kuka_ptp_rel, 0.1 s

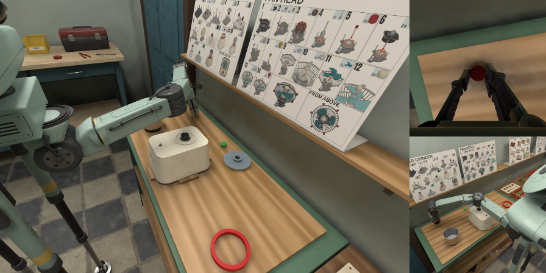R joints 0 100 -96 68 -94 84 79, 816 347 53, 27 -5 -96, -18 -98 0, 32. Torso joints 620. Base. Camera 365 -591 615, 40 71 -58, 88 -47 3

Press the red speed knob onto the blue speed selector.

PTP_REL {A1 3.13, A2 1.47, A3 1.05, A4 5.42, A5 1.06, A6 1.14, A7 3.69}
GRIP(23.4)
